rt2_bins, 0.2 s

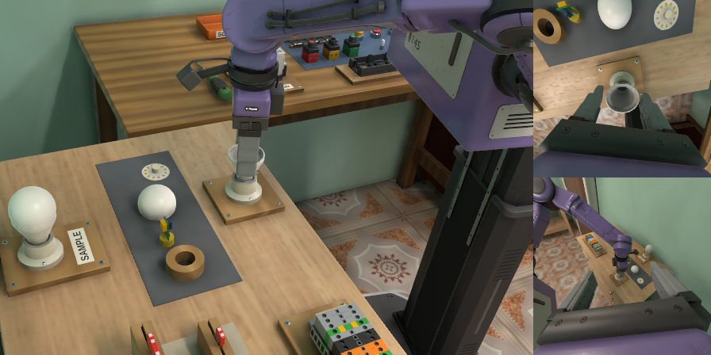R 365 -68 431, 43 76 -48, 90 -36 24, 94. L 483 132 91, 0 0 -100, -21 -98 0, 64. Camera 682 852 626, -25 -75 -61, -97 25 9

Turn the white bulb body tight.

0 128 128 128 128 128 128 0 128 128 128 128 128 208 81
